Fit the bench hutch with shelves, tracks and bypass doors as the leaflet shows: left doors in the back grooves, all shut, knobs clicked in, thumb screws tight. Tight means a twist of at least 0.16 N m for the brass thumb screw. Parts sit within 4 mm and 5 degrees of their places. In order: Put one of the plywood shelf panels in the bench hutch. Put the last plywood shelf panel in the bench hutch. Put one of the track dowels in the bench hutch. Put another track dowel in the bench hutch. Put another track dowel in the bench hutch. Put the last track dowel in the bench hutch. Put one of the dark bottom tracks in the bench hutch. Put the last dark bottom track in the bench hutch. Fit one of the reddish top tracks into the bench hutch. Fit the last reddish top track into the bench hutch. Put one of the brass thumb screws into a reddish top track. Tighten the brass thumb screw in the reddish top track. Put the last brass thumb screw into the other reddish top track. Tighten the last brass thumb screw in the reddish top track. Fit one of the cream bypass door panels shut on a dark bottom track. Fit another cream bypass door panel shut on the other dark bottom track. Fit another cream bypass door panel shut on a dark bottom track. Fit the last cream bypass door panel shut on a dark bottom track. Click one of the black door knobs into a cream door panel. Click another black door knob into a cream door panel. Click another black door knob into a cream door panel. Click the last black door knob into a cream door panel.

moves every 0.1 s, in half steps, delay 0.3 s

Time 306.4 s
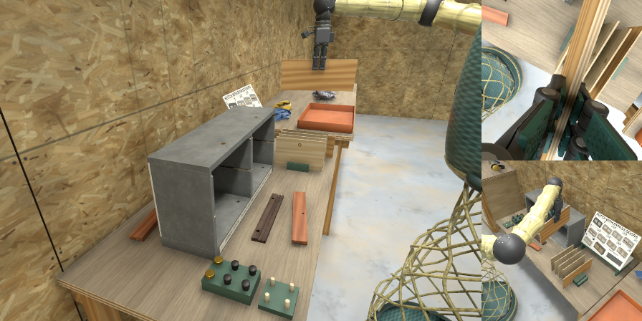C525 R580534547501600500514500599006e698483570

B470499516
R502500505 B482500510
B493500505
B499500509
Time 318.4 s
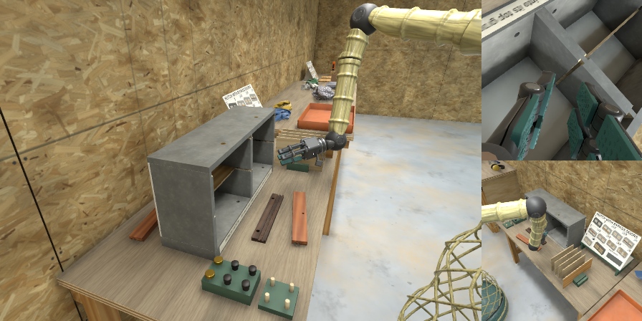C525 R543615507407527476491418443026e623486549

R547470591519484469500
R546468592517486468500e502404458
R544466593515488467500e489412449
R544468596515488467500e470424441
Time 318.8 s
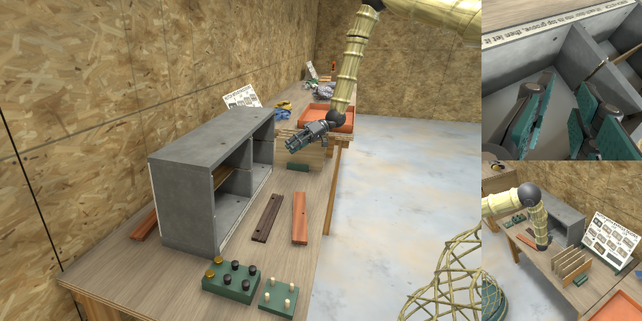C525 R554610526418549470482429432026e628464545

R542470597516488465500e451440434
R540478596516490465500
R539484597516490465500
R541494598518492466500
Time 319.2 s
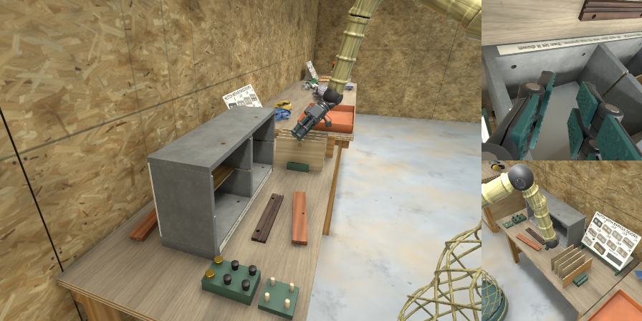C525 R563603547435570470474442423026e623449534

R538504599520492466500
R536514598520494466500
R534524597520494466500
R535534596522494467500e436566475
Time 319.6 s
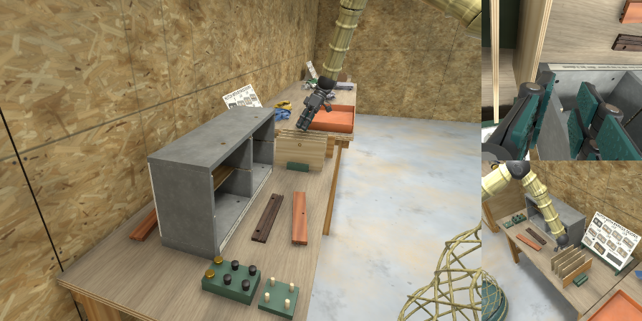C525 R572601568456587476467459415026e609448521

R535542596521496468500
R535548596521496468500
R531548591521496468500
R524542574518496474500
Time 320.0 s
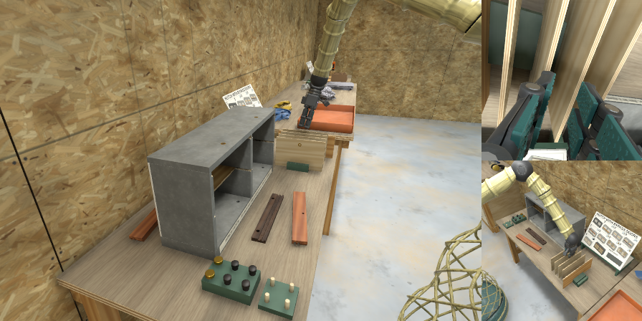C525 R579608588479597487463480409026e595462516

R518532555515498481500
R512522529510500489500
hold
R500502504
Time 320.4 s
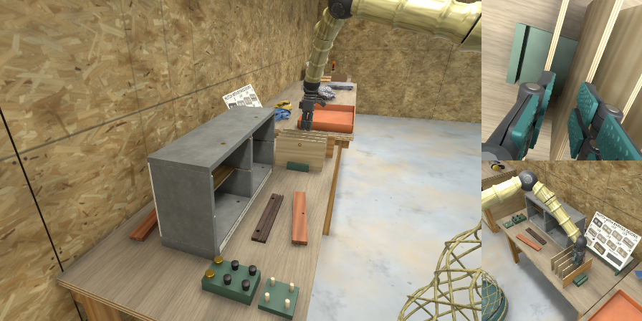C525 R584615604498600498464497407026e586480514

R501496498
R498494495
hold
hold
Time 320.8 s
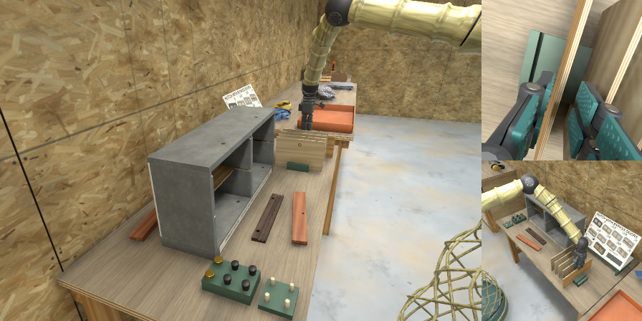C525 R585618606500600500464500407026e585482514

hold
R504502502
R504502500
R501500498
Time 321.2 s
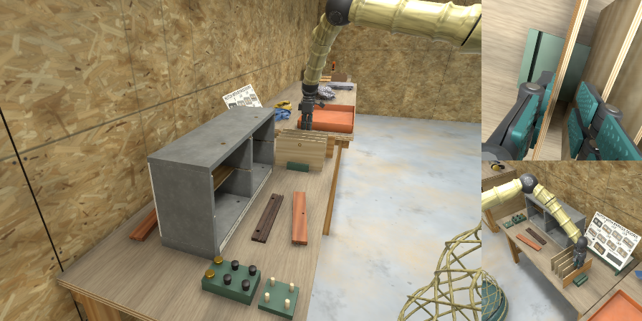C525 R585618606500600501464500407026e585482513

hold
hold
hold
R502514501
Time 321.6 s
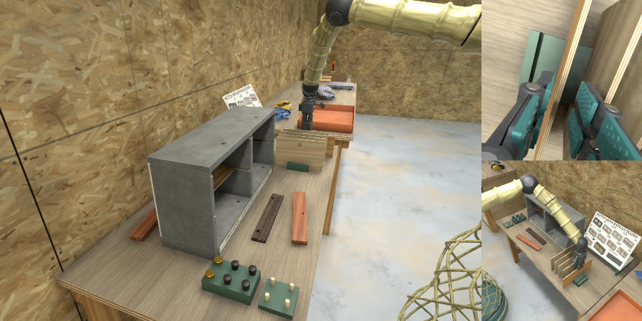C525 R585618606500600501464500407026e585483514

R503532504501498498500
R503544504
R499548502
R501546498
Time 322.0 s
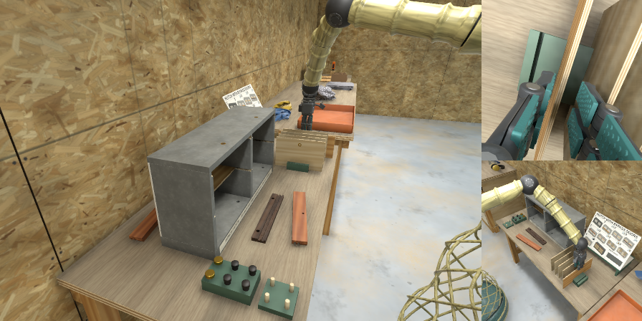C525 R585622606500600501464501407026e585486515

R501538498502500501500e507520513
R501520498e504512509
R501506498e503502504
Re500500500
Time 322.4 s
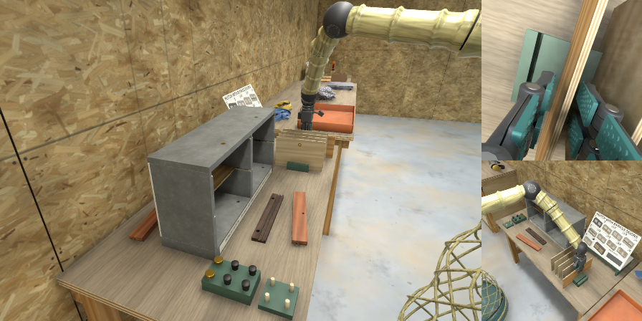C525 R585632607501600501464501407026e585493517

R501498498500500500474
hold
hold
hold
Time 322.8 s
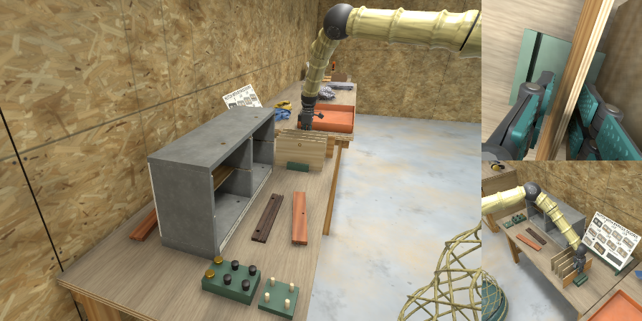C525 R585633607501600501465501407024e586493517

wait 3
R499496497
R498494495
hold
hold
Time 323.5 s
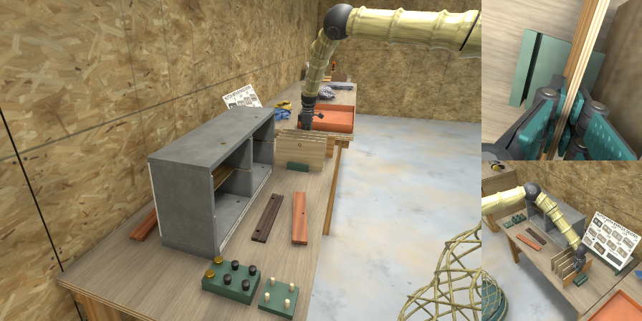C525 R585633607501600501464501407006e585493517

hold
R499474497
R501448498
R506426497501504503500
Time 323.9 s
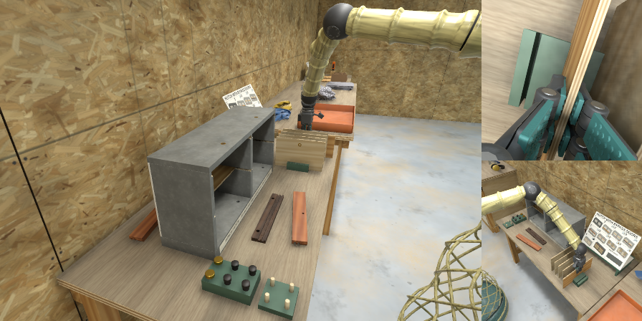C525 R585632606501600501464502407006e585493517

R517420493501508503500
R538414493504518505500
R557416490505528507500e523410490
R566416487505534512500e536402496
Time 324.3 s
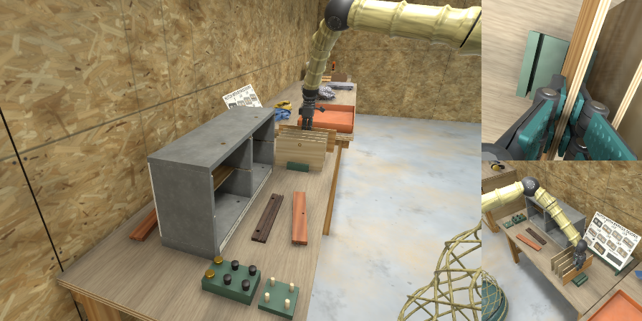C525 R587619606499600502462501408006e586482514

R567416485504534514500e540404496
R560416480501532514500e547406497
R552420475498532517500
R539426469496530520500
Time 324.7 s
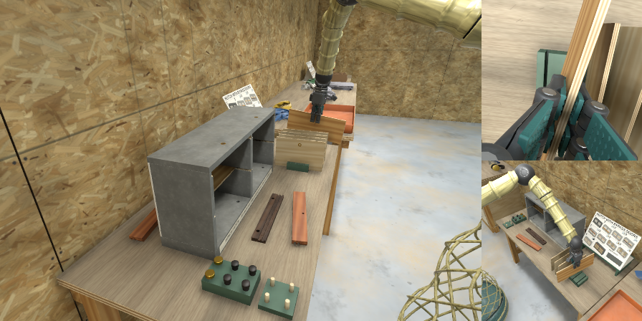C525 R600601604491599507441501419006e593461513

R527434462492528523500
R509446453490524527500
R496458444488520527500
R484476433487518529500e575440512
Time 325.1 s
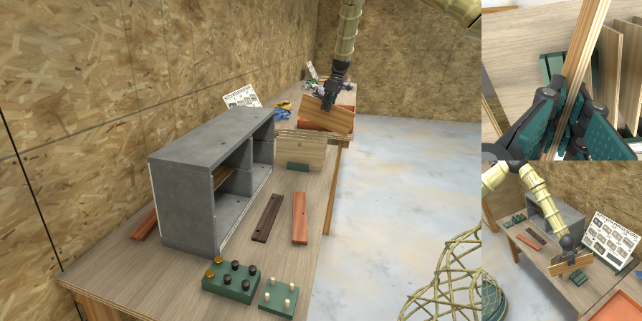C525 R609585598478597508425489435006e605442512

R469492425488516532500
R460506418489516533500
R456514411489516533500
R455524410491518534500
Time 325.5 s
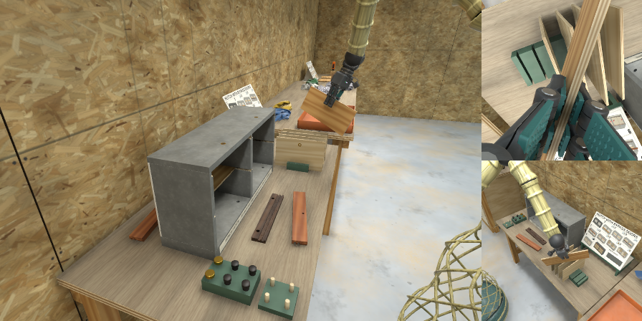C525 R606580584458591505422467447006e621428515

R454530412493518535500
R453536414494518533500
R452538416494518533500
R452540420495518531500
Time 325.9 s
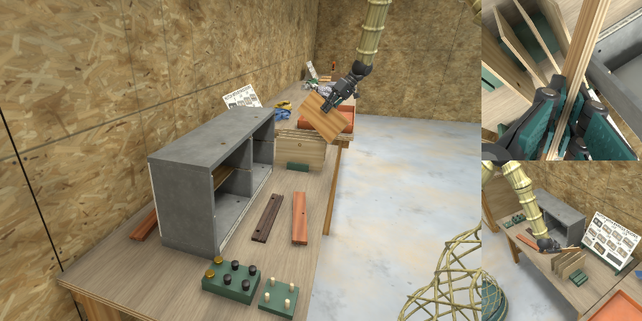C525 R597585565438578507427445460006e634426523

R453540426495520531500
R451542429494520533500e492586559
R451542431496518534500e497600566
R449542434496518534500
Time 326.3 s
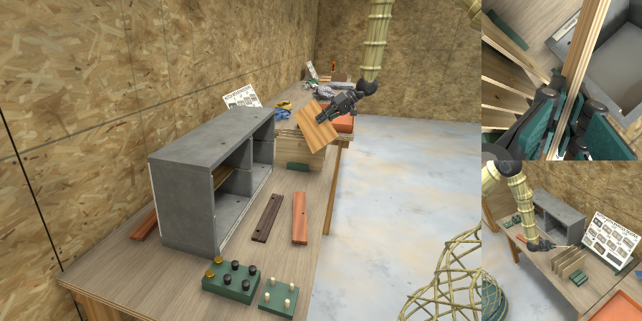C525 R586594548423562514437428473006e632438532

R446542435494518533500
R446538440492514532500
R449534446493512530500e495622543
R455532452494510528500e507622542
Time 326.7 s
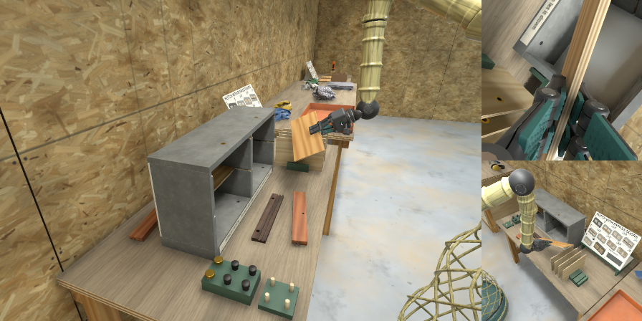C525 R575603534413543524453413484006e630461544

R459530458495510527500e503612533
R458530460495508527500e491612518
R454532458495506527500e477604506
R453532457495506527500e462600491
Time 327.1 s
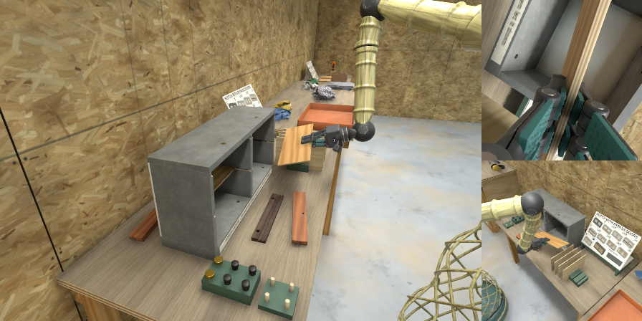C525 R564610523408526531471405492006e630485553

R453532457493506526500
R456532459494504524500
R462526464496504520500
R478516477498502512500
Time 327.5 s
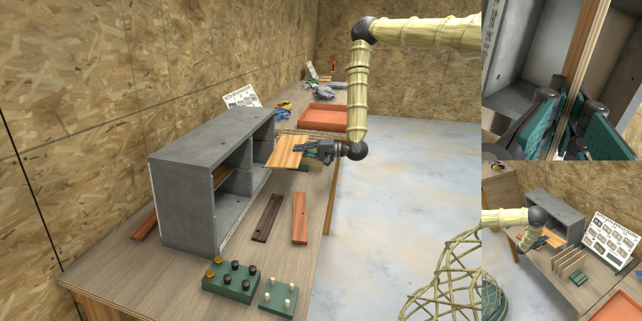C525 R554617514407509535489401497006e622506551

hold
R501498498
R501498498
hold
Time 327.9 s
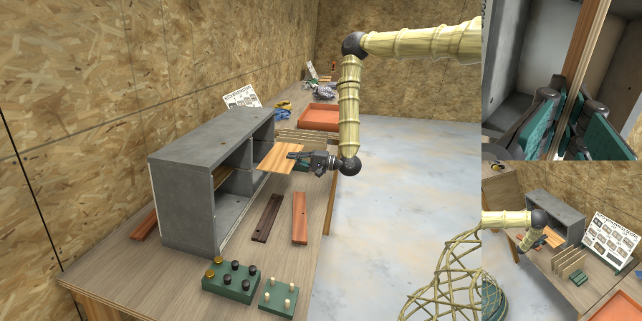C525 R549621510407501537499400500006e615515546

hold
hold
hold
R496498507501494503500
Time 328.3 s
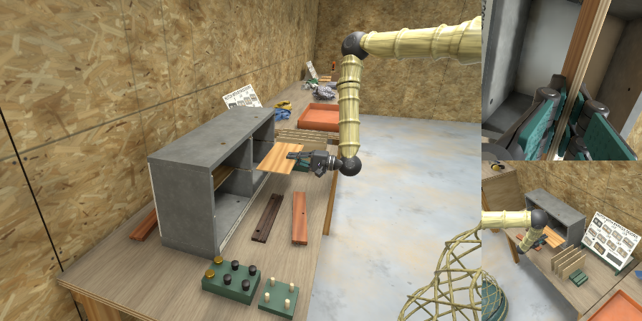C525 R549621509407501537498400500006e614515546

R491498513501490503500
R486498513
R485498508500498500500
R488498505
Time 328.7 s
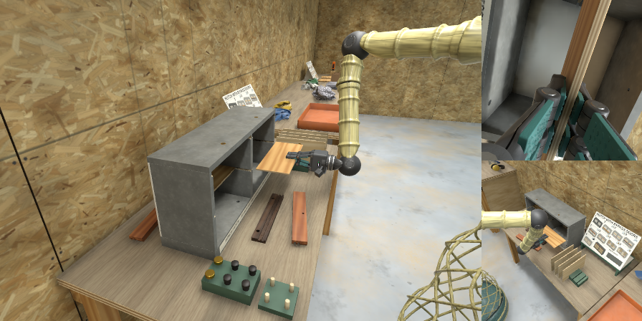C525 R548621511406500533500400499006e615514547

R494498506
R495498504500502500500e505504503
R493498501500506500500
R491498500502508501500
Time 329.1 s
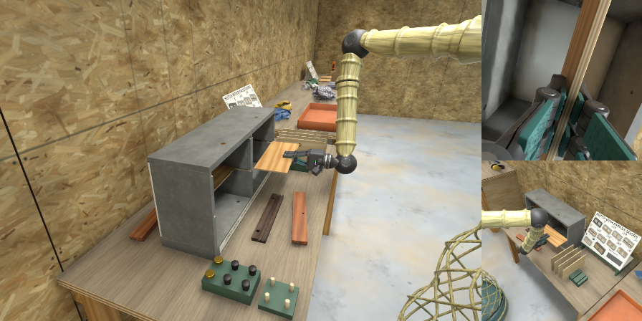C525 R545621513405500532499400499006e615513547

R490500502502506501500
R495498502500504500500
R499498502
hold
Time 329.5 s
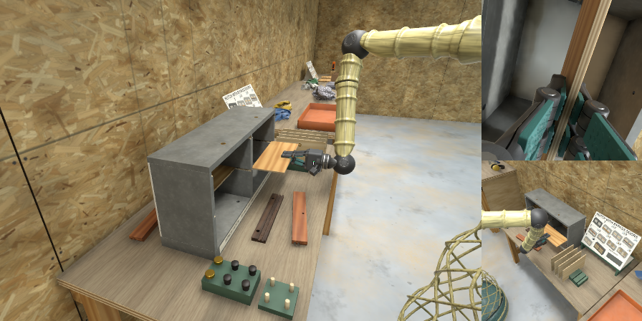C525 R543621513406500535499400499006e614514546

hold
R472498510
R446498521
R429498528e489496492
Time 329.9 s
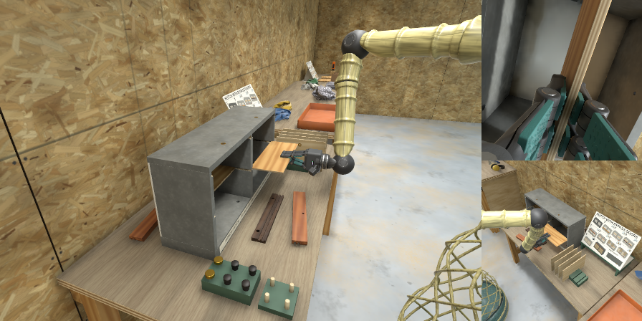C525 R543621513406501535499400499006e614514546

R428500530
R425500531
R422498531e479496484
R422498531e482502486
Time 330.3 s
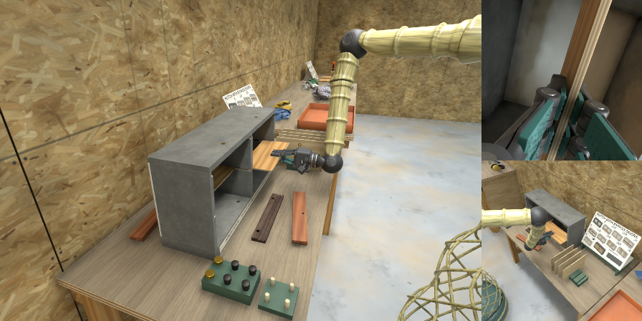C525 R529621518407500536499400499006e611513544

R423498530e482500486
R425498531
R429498528
R444498520
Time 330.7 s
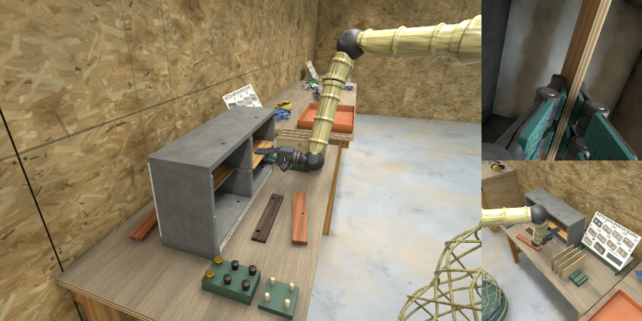C525 R513621524407500536500400499006e606513540

R466498514
R486498506
R496498500
hold
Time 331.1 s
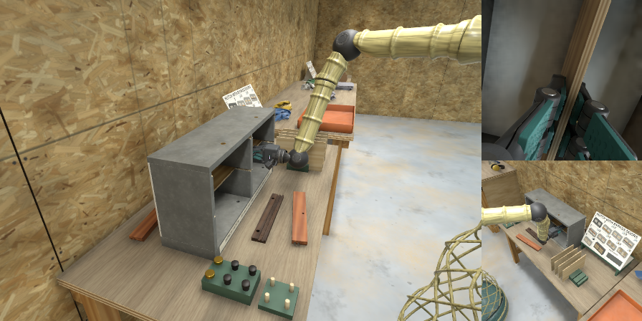C525 R500621529407500536499400499006e602513537

hold
R498498499502500501520
hold
R498498499500500500500
R501500498
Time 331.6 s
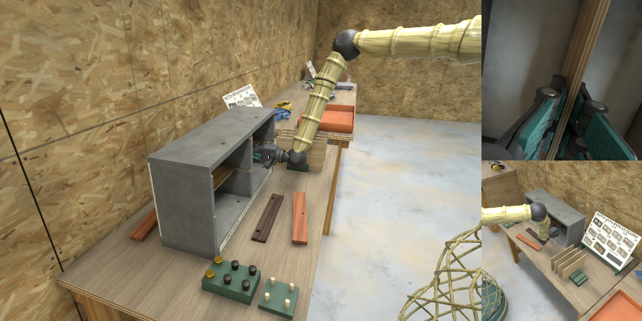C525 R500621529407500536499400499007e602513536

R514498494e508500506
R540500485e517500516
R566500474e524496519
R585500463e526498523
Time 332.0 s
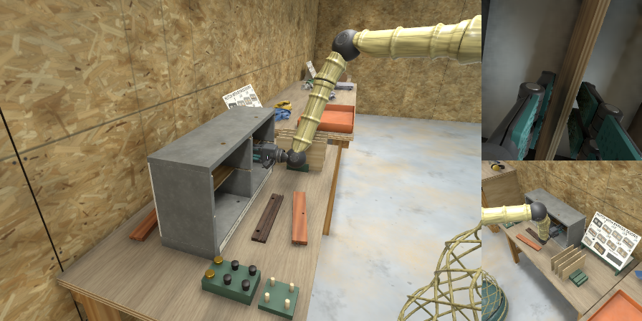C525 R500621529407500536500400499026e602513537

R593494461e524492519
R597504454500500500500e527506521
R577500444491502500500
R548512421481504497500
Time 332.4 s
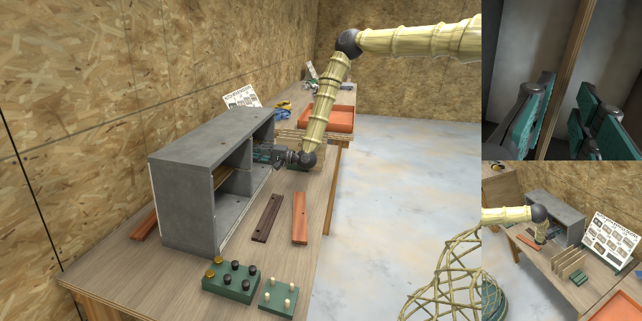C525 R515621523407501536499400499026e608513541

R520512402473506495500e482520486
R506514395468506492500e478522482
R504516394465506493500e474526477
R504514394467506494500e472524476
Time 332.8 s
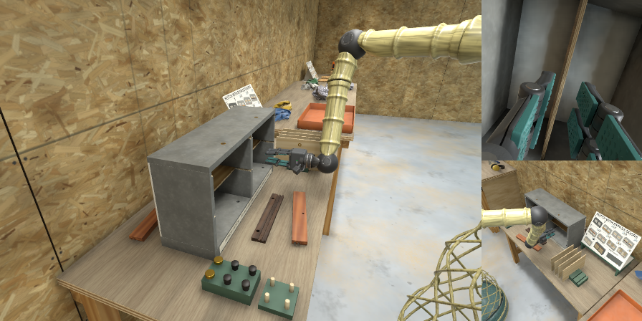C525 R529622509408506538497400509026e608515542

R503516395468506492500e473530474
R501514394465506493500e472530472
R503516391465506493500e469532468
R502512393465508493500e470534466
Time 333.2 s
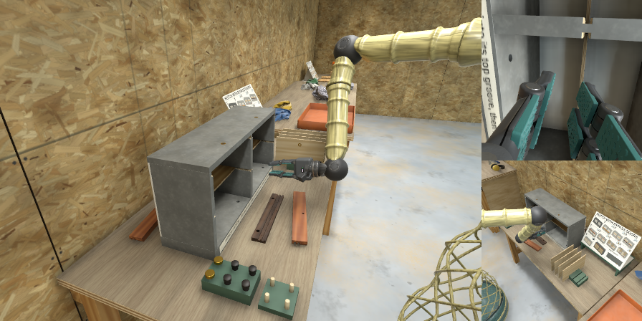C525 R530625487410521539493406533026e602521536

R504516394465508493500e472536467
R504514394465506493500e473536465
R504514394467506494500e472538463
R505514396467508494500e472540458
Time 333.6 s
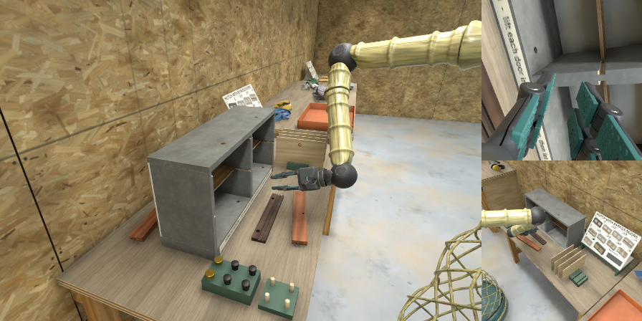C525 R531629464414535538491418557026e596528529

R505512396467508494500e475542457
R504512394467506494500e478544457
R506514395469506495500e479546457
R506512395469506495500e480546453
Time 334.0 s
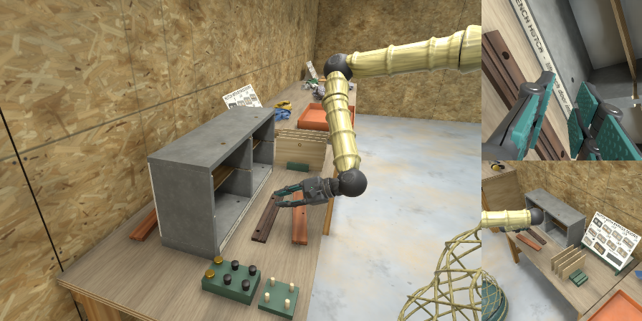C525 R532632441418548532492435576026e590537520

R507512393467506494500e481544454
R507512393467506494500e484546453
R506512395467506494500e485544451
R506512395467506494500e488546451
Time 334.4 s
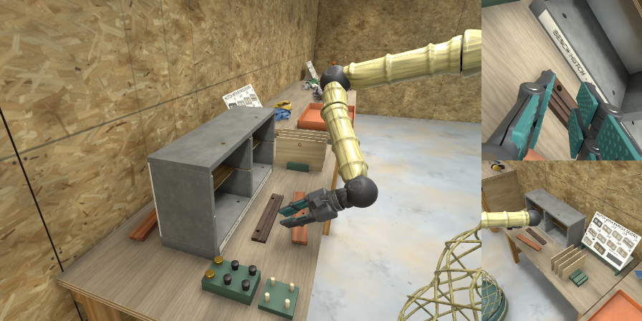C525 R533635418422558524494455589026e585547510

R506510395467506494500e492550451
R508510395467506494500e495550450
R505510405472506494500e497544455
R505508426478504495500e499536463
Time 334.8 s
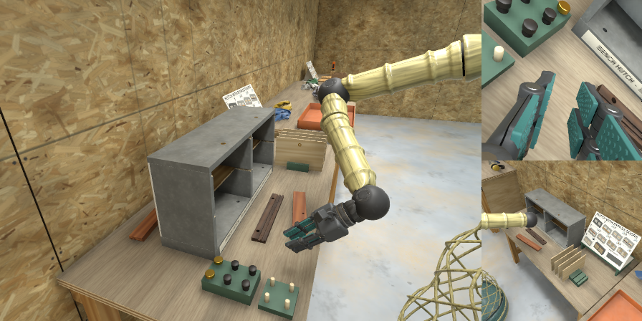C525 R535637395427567513498479598026e582558499

R504506454484502496500
R501502480
hold
hold
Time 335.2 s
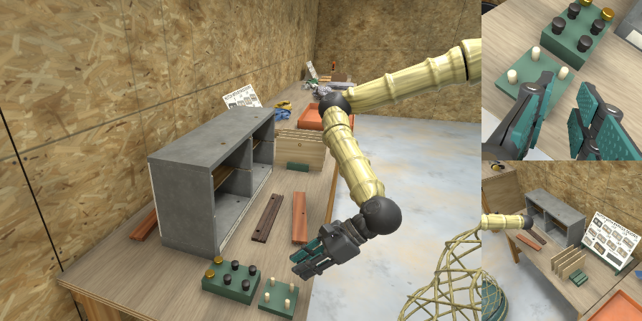C525 R536639376430571503502497600026e582565490

hold
hold
hold
hold
